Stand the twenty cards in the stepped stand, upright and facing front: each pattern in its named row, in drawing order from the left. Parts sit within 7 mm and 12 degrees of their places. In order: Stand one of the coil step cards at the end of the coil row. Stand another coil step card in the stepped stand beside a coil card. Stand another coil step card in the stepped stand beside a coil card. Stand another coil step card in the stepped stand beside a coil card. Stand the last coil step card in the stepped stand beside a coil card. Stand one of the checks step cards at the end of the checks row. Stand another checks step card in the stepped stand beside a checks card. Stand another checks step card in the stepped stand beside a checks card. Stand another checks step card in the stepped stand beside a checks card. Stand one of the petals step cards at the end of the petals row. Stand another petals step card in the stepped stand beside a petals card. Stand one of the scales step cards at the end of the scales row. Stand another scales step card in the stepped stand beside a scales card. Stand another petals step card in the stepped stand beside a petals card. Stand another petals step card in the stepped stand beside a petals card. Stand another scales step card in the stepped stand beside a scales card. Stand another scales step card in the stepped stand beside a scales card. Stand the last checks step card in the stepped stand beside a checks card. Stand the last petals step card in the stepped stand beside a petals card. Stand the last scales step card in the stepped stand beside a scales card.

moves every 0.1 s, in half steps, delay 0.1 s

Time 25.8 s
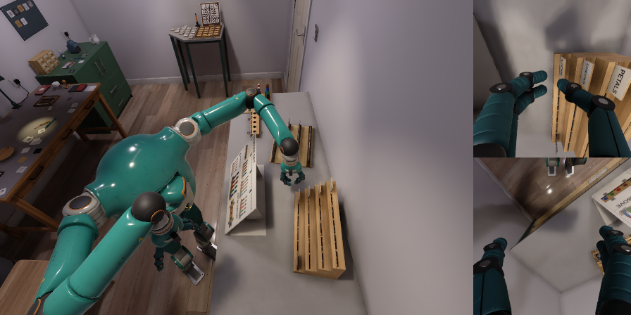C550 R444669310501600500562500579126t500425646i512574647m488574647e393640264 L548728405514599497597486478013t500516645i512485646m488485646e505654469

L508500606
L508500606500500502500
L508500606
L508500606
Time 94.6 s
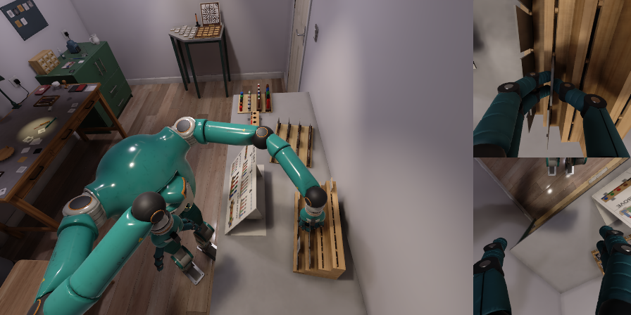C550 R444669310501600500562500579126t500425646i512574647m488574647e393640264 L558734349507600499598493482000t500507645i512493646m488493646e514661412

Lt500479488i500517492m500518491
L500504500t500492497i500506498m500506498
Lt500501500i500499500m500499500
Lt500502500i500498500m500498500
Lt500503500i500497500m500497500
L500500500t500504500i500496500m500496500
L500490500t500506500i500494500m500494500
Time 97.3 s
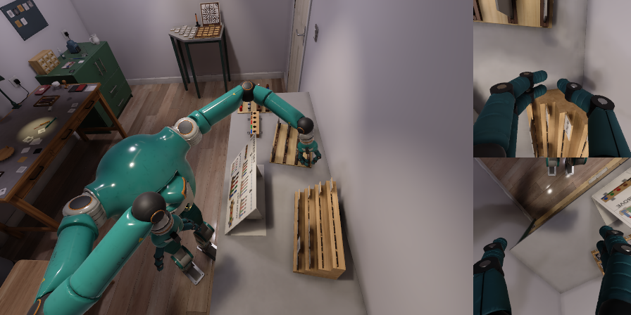C550 R444669310501600500562500579126t500425646i512574647m488574647e393640264 L573727433522597495595477477013t500516645i512485646m488485647e500648476

L518528598501500494500
L517536588501500496500
L512538558
L506534529
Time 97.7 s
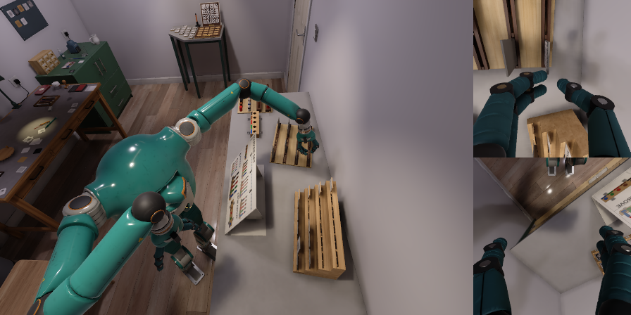C550 R444669310501600500562500579126t500425646i512574647m488574647e393640264 L577733454526596494594473477013t500516645i512485646m488485647e496649481

L501520508
L500506500500500498500
hold
hold
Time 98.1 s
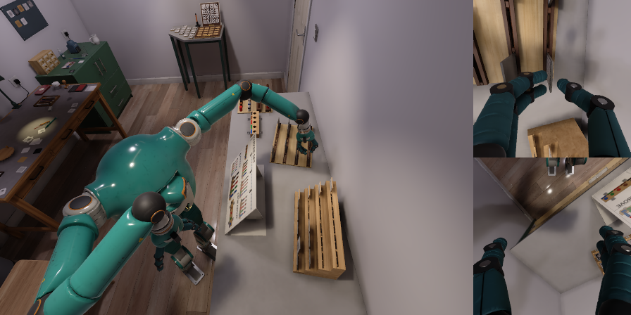C550 R444669310501600500562500579126t500425646i512574647m488574647e393640264 L578737458527596494593473477013t500516645i512485646m488485647e497650481

L504520499500502500500e510502489
L509536497t500496500i500504500m500505500
L509536497t500495500m500506500
L504526501t500495500i500504500
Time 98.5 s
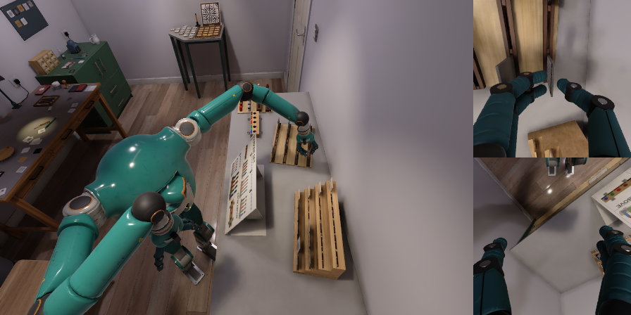C550 R444670310501600500562500579126t500425646i512574647m488574647e393640264 L579741457527596494593473476012t500515645i512486646m488486647e498651479

L502514500t500495500i500505500m500506499
L500504500498500500500t500495500m500506499
Lt500495500i500505500m500505500
L500500500t500500499i500505500m500500499
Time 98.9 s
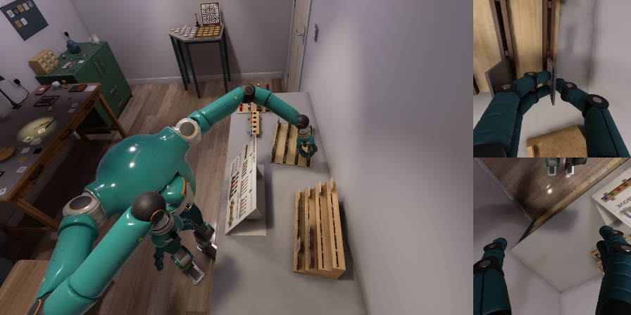C550 R444669310501600500562500579126t500425646i512574647m488574647e393640264 L579745457527596493593472476001t500510646i512491647m488492647e500653478

L500498500t500489495i500508497m500509496
L500484500t500478487i500515492m500517491
L498466498t500470481i500521488m500523488
L496446489i500521488
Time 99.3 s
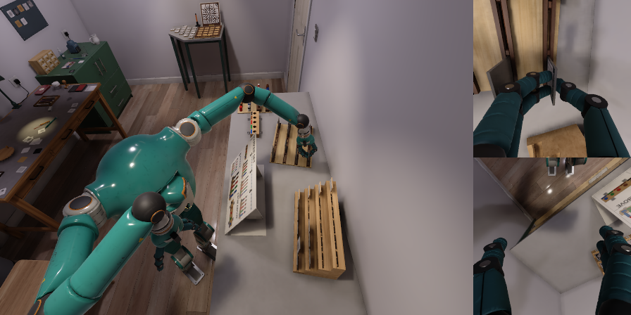C550 R444669310501600500562500579126t500425646i512574647m488574647e393640264 L579744457527596493593473476000t500508645i512493647m488493646e499653478

L494432475502500502500t500473483i500522488m500523488
L490436444501500506500
L488448415501498506500
L486458401501498508500
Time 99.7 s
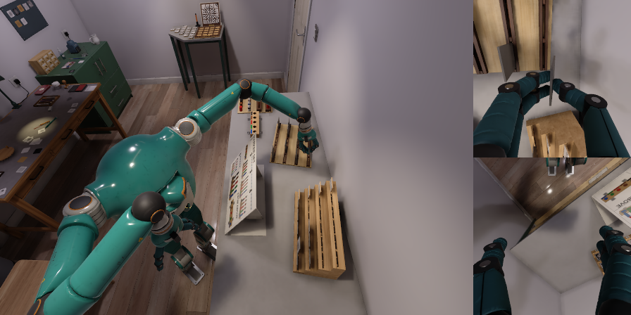C550 R444669310501600500562500579126t500425646i512574647m488574647e393640264 L578730451525597494594474476000t500507644i512493646m488493646e497648480

L483462396502498510500
L483466394502498510500
L483468394502498510500e532496446
L483470394502498512500e534494436
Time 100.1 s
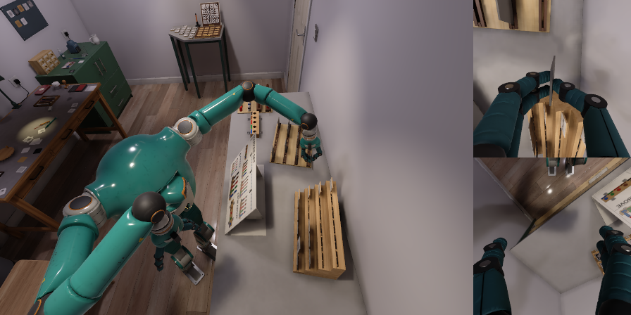C550 R444669310501600500562500579126t500425646i512574647m488574647e393640264 L574722429519598495595481477000t500507644i512493646m488493646e502648472

L483470394502498512500
L484478392502498512500
L484486390502498514500
L484496390502498512500
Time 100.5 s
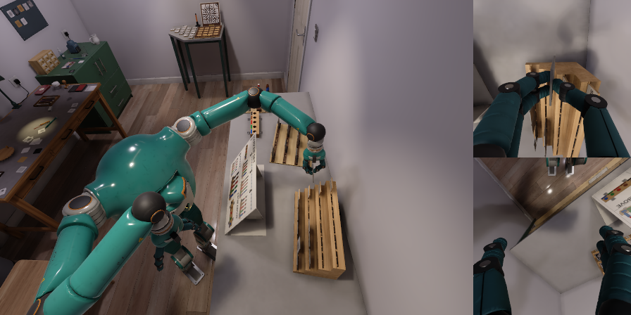C550 R444669310501600500562500579126t500425646i512574647m488574647e393640264 L570716406510599498597490479000t500507644i512493646m488493646e510647457

L484504392502498510500
L484510392502498510500
L484516392502498510500
L484530403501498506500
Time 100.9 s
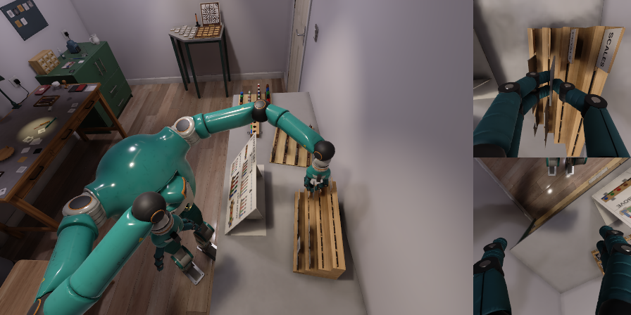C550 R444669310501600500562500579126t500425646i512574647m488574647e393640264 L567716382501600500598499480000t500507644i512493646m488493646e515650437

L488540419499500504500
L493544450500500502500
L497538479
L501522496500500500500
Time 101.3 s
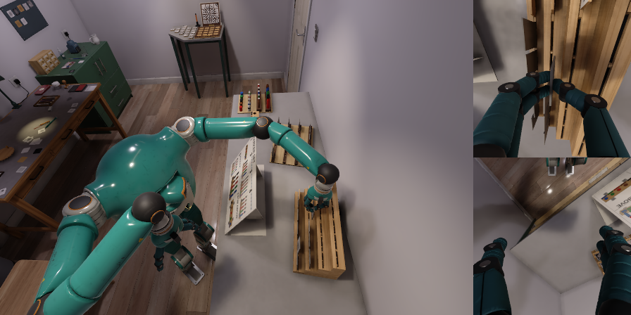C550 R444669310501600500562500579126t500425646i512574647m488574647e393640264 L563724365497600501598503481000t500507644i512493646m488493646e515657419

Lt500474484i500523487m500523487
L500502500
hold
hold
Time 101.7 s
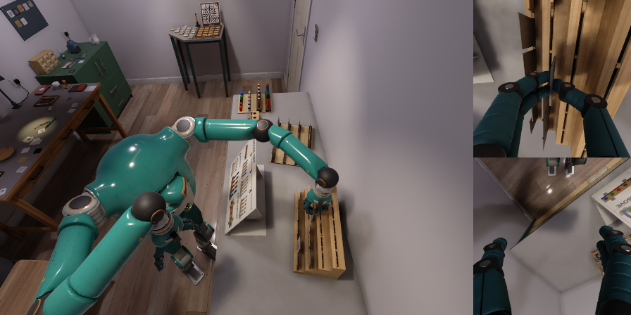C550 R444669310501600500562500579126t500425646i512574647m488574647e393640264 L564727364497600501598503481000t500507644i512493646m488493646e515658418

hold
L494504501502500502500
L490510502502498502500
L491514503
L498516502
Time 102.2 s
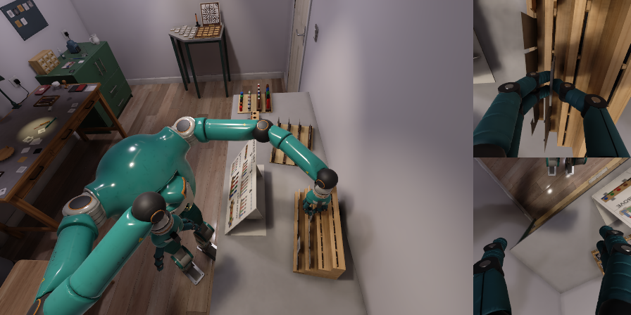C550 R444669310501600500562500579126t500425646i512574647m488574647e393640264 L562728364496600501598505481000t500507644i512493646m488493646e515659419

L498516500
L500518500
L500518500
L500518500
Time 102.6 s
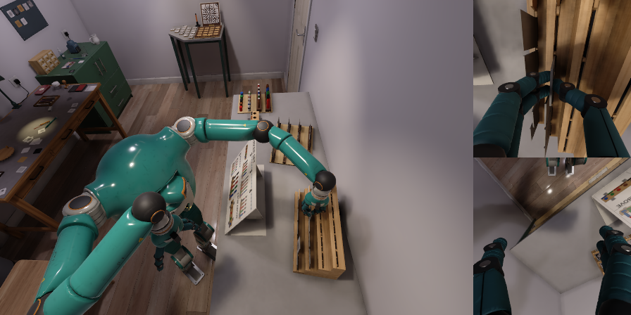C550 R444669310501600500562500579126t500425646i512574647m488574647e393640264 L562731364496600501598504482000t500507644i512493646m488493646e515660419

L500510500
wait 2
L500502500t500480489i500518490m500518491
Lt500493497i500506497m500506497
L500504500t500501500i500499500m500499500
L500502500t500502500i500498500m500498500
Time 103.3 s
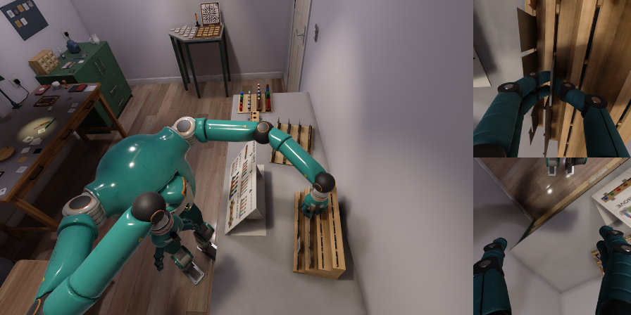C550 R444669310501600500562500579126t500425646i512574647m488574647e393640264 L562734364496600501598504482000t500507645i512492646m488493646e515661419

L500500500t500503500i500497500m500497500
L500492500t500504500i500496500m500496500
L500478500t500507500i500494500m500494500
L500464502t500505500i500496500
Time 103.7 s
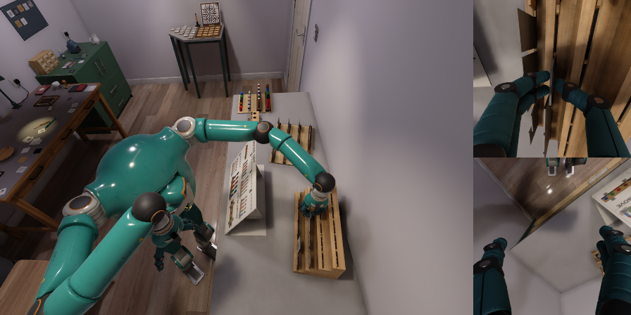C550 R444670310501600500562500579126t500425646i512574647m488574647e393640264 L562733364496600501598505482005t500511645i512489647m488489646e515661419

L498450512m500497500
L498444526i500499500e500460528
L494454554t500501501
L490472579500500498500
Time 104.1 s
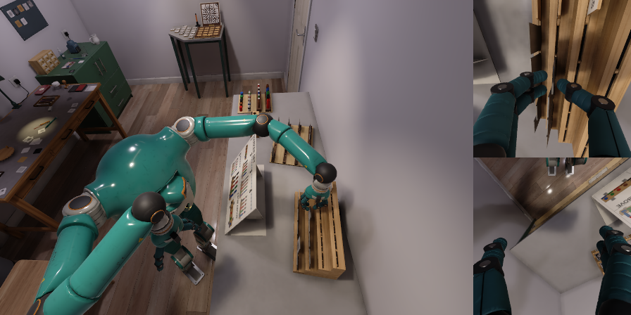C550 R444669310501600500562500579126t500425646i512574647m488574647e393640264 L561722368496600501598504482013t500515645i512485647m488485647e515655423

L490486598
L488492605498500498500
L488498605499500496500
L488500605501500496500
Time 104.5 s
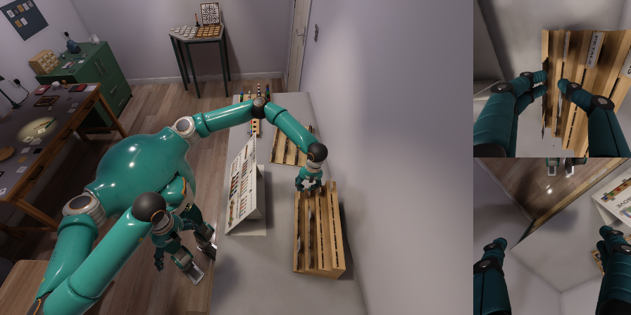C550 R444669310501600500562500579126t500425646i512574647m488574647e393640264 L559719390498600501598502482014t500516646i512485647m488485647e514649444

L488500605501500496500
L488502605499500496500
L486502605499500496500
L488502605499498496500
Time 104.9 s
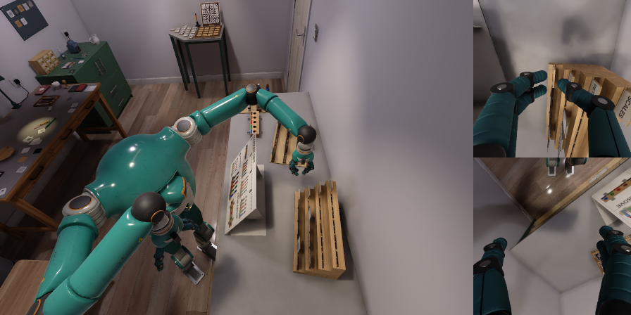C550 R444669310501600500562500579126t500425646i512574647m488574647e393640264 L557719413502600500598498482014t500516646i512485647m488485647e506646465

L488504605499498496500
L488506605501500494500
L488506605501500494500
L488504605499500494500
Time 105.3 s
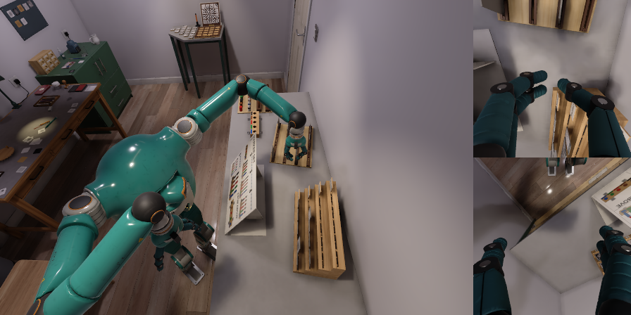C550 R444669310501600500562500579126t500425646i512574647m488574647e393640264 L554720436506600500598494482014t500516646i512485647m488485647e495644481

L488504605499500496500
L488506605499500496500
L488506605499498494500
L488506605499498494500e449492533
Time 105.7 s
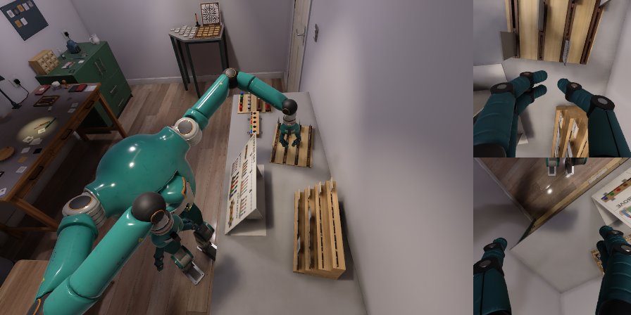C550 R444669310501600500562500579126t500425646i512574647m488574647e393640264 L552721460510599498598490483014t500516646i512485647m488485647e483641491

L488506605499500494500e451496529
L488506605499500494500
L486506605501500494500
L488506605501500494500
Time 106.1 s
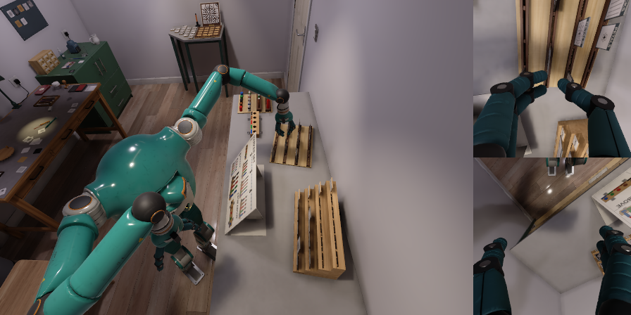C550 R444669310501600500562500579126t500425646i512574647m488574647e393640264 L549722483515599497597485484014t500516646i512485647m488485647e472639497

L489506603499498496500
L488506605499498496500
L488508605501500494500e486512510
L488510605501500494500e493516509
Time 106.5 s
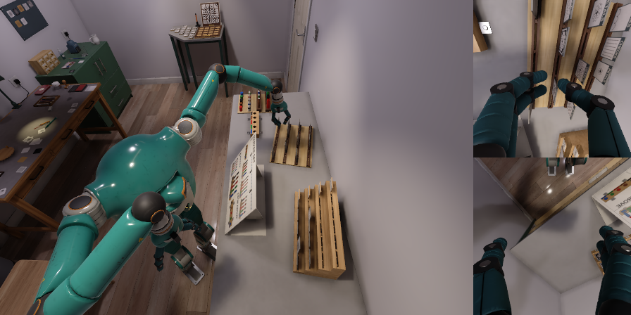C550 R444669310501600500562500579126t500425646i512574647m488574647e393640264 L547724506518598497597481484014t500516646i512485647m488485647e467639500

L489512603e505518505
L489516601499500496500
L491526588
L491532573
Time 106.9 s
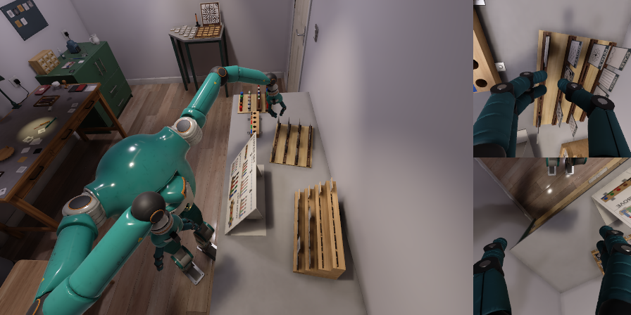C550 R444669310501600500562500579126t500425646i512574647m488574647e393640264 L545727528522598496596478485014t500516646i512485647m488485647e467643501

L496528552e549508473
L500524530502500498500e555496468
L499524518e547500471
L499518508
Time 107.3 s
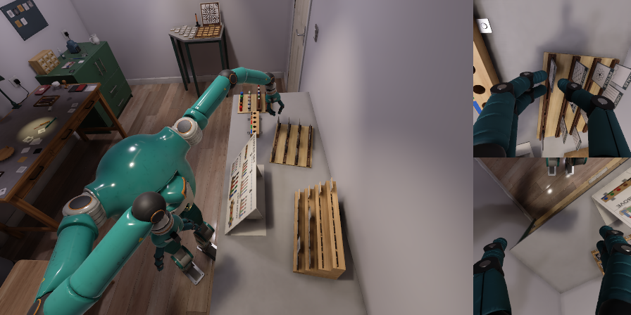C550 R444670310501600500562500579126t500425646i512574647m488574647e393640264 L544733538522598497596478484014t500516646i512485647m488485647e478645496

hold
hold
L500500500
hold
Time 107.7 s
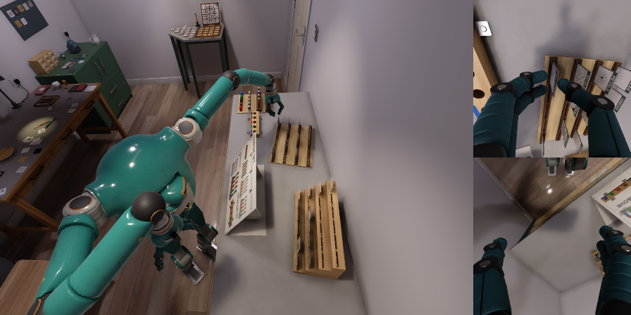C550 R444669310501600500562500579126t500425646i512574647m488574647e393640264 L544734539522597497596477484014t500516646i512485647m488485647e481646494

hold
hold
B505495492
B514488478
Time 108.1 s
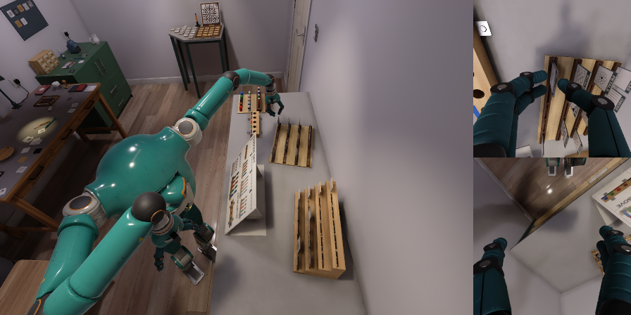C550 R444669310501600500562500579126t500425646i512574647m488574647e393640264 L544734538522597496596477484014t500516646i512485647m488485647e481646494

B521483468
B521483469
B513489480
hold
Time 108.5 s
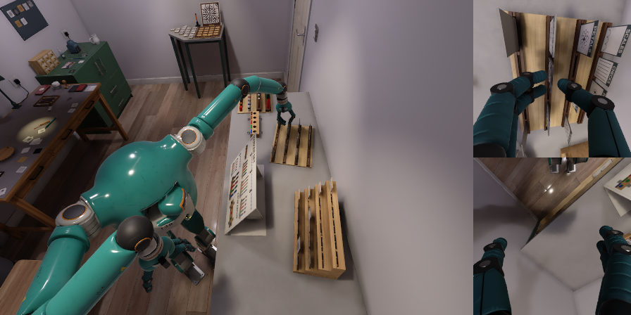C550 R440670294500600500568499573126t500425646i512574647m488574647e385640255 L559734513522598495594478476014t500516646i512485647m488485647e491646477

hold
hold
hold
hold
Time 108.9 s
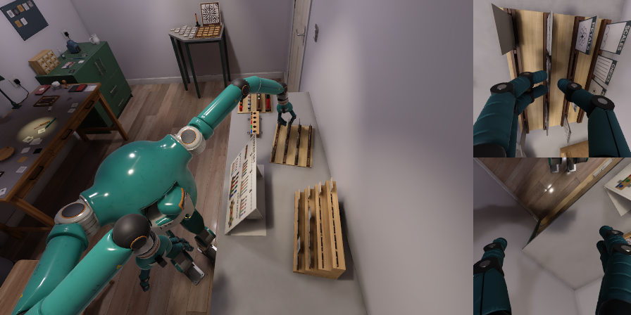C550 R439669296501600500569500573126t500425646i512574647m488574647e384640254 L558734515522597494594477476014t500516646i512485647m488485647e492646475

hold
hold
hold
hold
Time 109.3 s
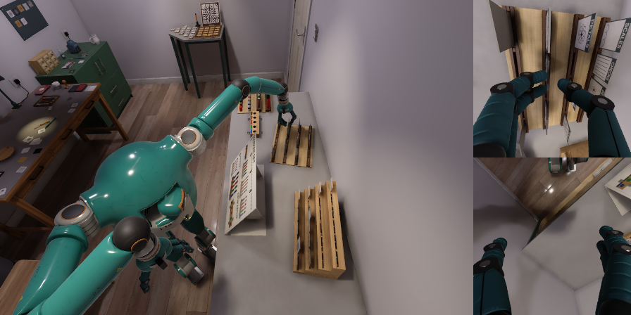C550 R439669295501600500569500573126t500425646i512574647m488574647e384640254 L559734514522597494594477476014t500516646i512485647m488485647e492646475

L500502498
L498516498
L496530498
L500534498
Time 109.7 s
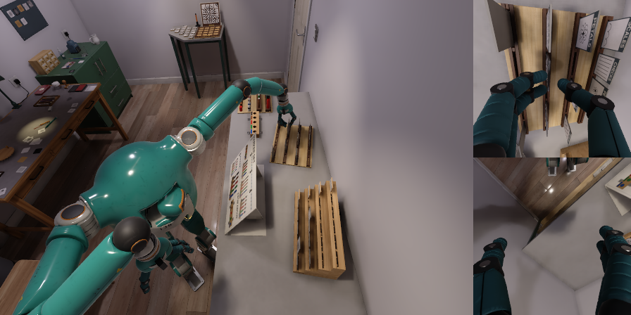C550 R439669295501600500569500573126t500425646i512574647m488574647e384640254 L558737514522597494594478476014t500516646i512485647m488485647e493646474

L504532498t500495500i500504500m500504500
L504528498t500494500i500505500m500505500
L504522498t500494500i500505500
L504514500500498498500t500494500i500505500m500505500
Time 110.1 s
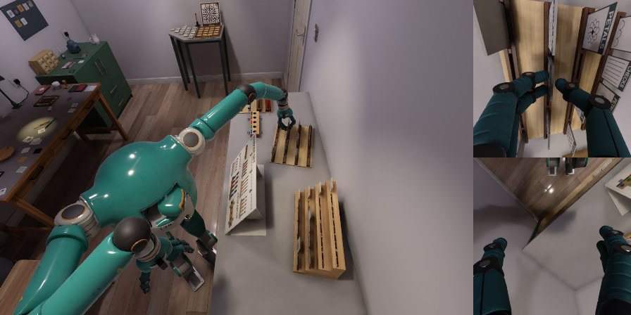C550 R439669295501600500569500573126t500425646i512574647m488574647e384640254 L559743513522597494594478476006t500512646i512488647m488488647e498650471

Lt500494500i500505500m500505500
L500500500500500500500i500505500m500505500
Lt500494497i500504498m500504498
Lt500483490i500513493m500512493
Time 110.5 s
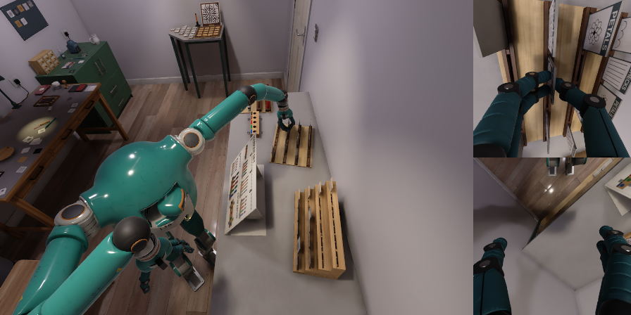C550 R439669295501600500569500573126t500425646i512574647m488574647e384640254 L559744513522597494594477476000t500509647i512491648m488491647e499651470

L500498500t500473483i500520489m500520489
L498484502t500471481i500523488m500522488
L496464498i500523488
L497444486t500473482e456454530
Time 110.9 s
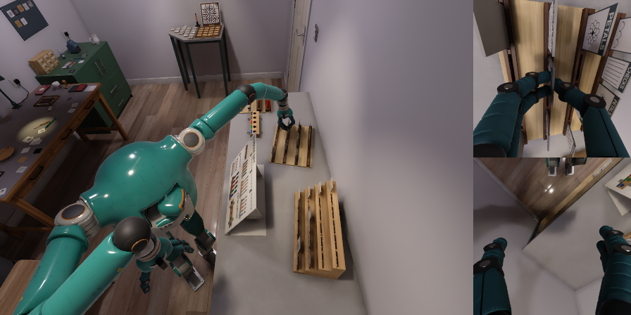C550 R439669295501600500569500573126t500425646i512574647m488574647e384640254 L559742513522597495594477476000t500506645i512492646m488492646e498650471

L498434468m500522488e442448533
L502428436500500502500
L505438408
L502456396
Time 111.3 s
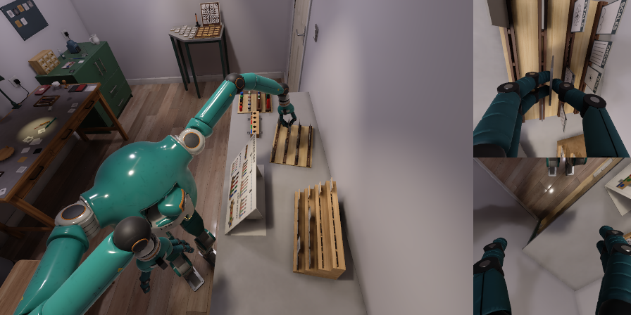C550 R439669295501600500569500573126t500425646i512574647m488574647e384640254 L559729503522597494595477477000t500506645i512492646m488492646e487640477

L502466392500500500500
L504472390
L502474390
L502476390e496484494
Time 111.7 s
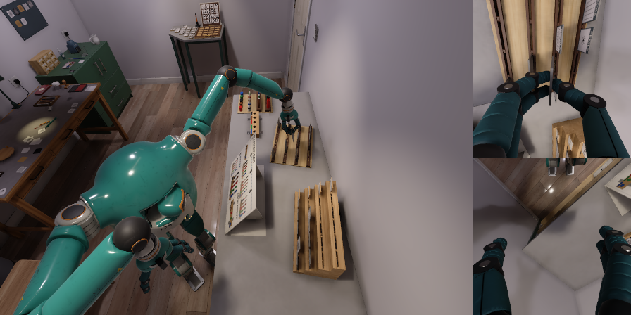C550 R439669295501600500569500573126t500425646i512574647m488574647e384640254 L559722480522597495595477477000t500506645i512492646m488492646e480631477

L502478390500498502500e502492494
L502478392
L500480390
L500482390
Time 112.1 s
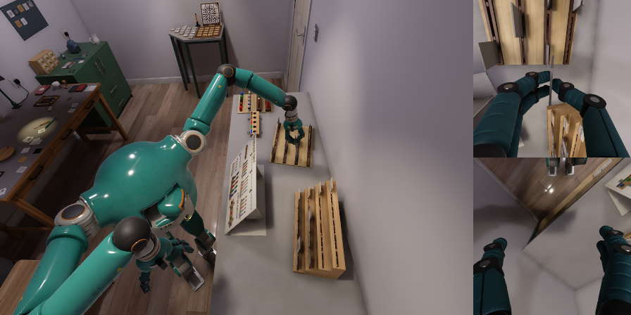C550 R439669295501600500569500573126t500425646i512574647m488574647e384640254 L559717456521598495595478477000t500506645i512492646m488492646e480628476

L502482390500498502500
L502482390
L502484390498498502500
L500486390
